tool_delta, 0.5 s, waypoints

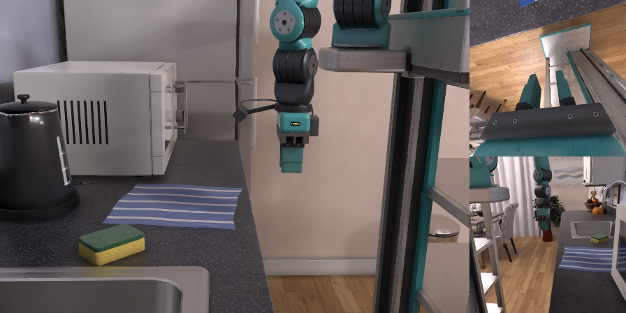R 111 244 909, 0 100 -1, 1 1 100, 29. Camera 369, 0 25 97, 100 -1 0

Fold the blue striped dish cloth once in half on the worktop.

R579660550500501505500
